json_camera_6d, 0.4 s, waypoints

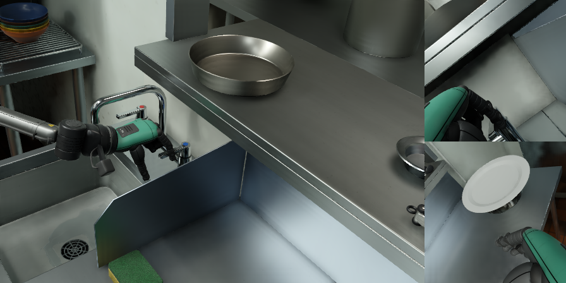R -185 278 372, 24 -7 97, 76 64 -14, 96, tips 15 -12 123, 21 106 124, 4 106 125, -13 107 122, -28 104 102. L -105 36 1047, 44 53 73, -72 69 -6, 47, tips 15 12 123, 24 -59 127, 5 -41 64, -10 -38 59, -21 -37 54. Camera 1591, 8 -81 -58
{"right": {"position": [-0.185, 0.278, 0.372], "rotation": [0.610, -0.766, -0.204, 0.755, 0.640, -0.142], "gripper": 0.096, "thumb": [0.015, -0.012, 0.123], "index": [0.021, 0.106, 0.124], "middle": [0.004, 0.106, 0.125], "ring": [-0.013, 0.107, 0.122], "little": [-0.028, 0.104, 0.102]}, "left": {"position": [-0.105, 0.036, 1.047], "rotation": [0.533, 0.499, -0.683, -0.725, 0.686, -0.064], "gripper": 0.047, "thumb": [0.015, 0.012, 0.123], "index": [0.024, -0.059, 0.127], "middle": [0.005, -0.041, 0.064], "ring": [-0.010, -0.038, 0.059], "little": [-0.021, -0.037, 0.054]}}

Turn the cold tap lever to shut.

{"right": {"position": [-0.186, 0.277, 0.373], "rotation": [0.610, -0.765, -0.204, 0.755, 0.640, -0.143], "gripper": 0.096, "thumb": [0.015, -0.012, 0.123], "index": [0.021, 0.106, 0.124], "middle": [0.004, 0.106, 0.125], "ring": [-0.013, 0.107, 0.122], "little": [-0.028, 0.104, 0.102]}, "left": {"position": [-0.109, 0.016, 1.008], "rotation": [0.594, 0.432, -0.679, -0.671, 0.731, -0.122], "gripper": 0.096, "thumb": [0.015, 0.010, 0.124], "index": [0.018, -0.114, 0.120], "middle": [0.004, -0.100, 0.125], "ring": [-0.012, -0.101, 0.122], "little": [-0.027, -0.097, 0.106]}}
